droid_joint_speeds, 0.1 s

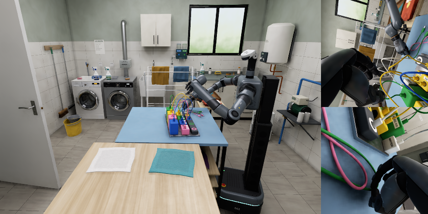R joints 47 66 -71 106 45 -23 0, 630 -163 13, 42 -8 -90, 43 89 12, 0, tips 17 37 108, 24 50 109, 6 44 65, -13 41 57. L joints 23 60 7 107 -78 70 108, 534 205 320, 63 -20 -75, -1 97 -26, 36, tips 17 -20 124, 26 -73 125, 6 -73 125, -15 -73 121. Torso joints 705. Base. Camera 286 1746 736, 29 -89 -34, -95 -31 0

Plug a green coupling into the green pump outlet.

[-0.29, -0.01, 0.38, 0.14, -0.54, -0.47, 0.69, 1.00, 0.000, -0.011, 0.010, 0.000, 0.000, 0.000, 0.000, 0.010, -0.008, 0.000, 0.000, 0.000, 0.00, 0.00, 0.00, 0.00, 0.00, 0.00, 0.00, 0.62, 0.000, 0.000, 0.000, 0.000, 0.000, 0.000, 0.000, 0.000, 0.000, 0.000, 0.000, 0.000, 0.001, 0.000, 0.000, 0.00]
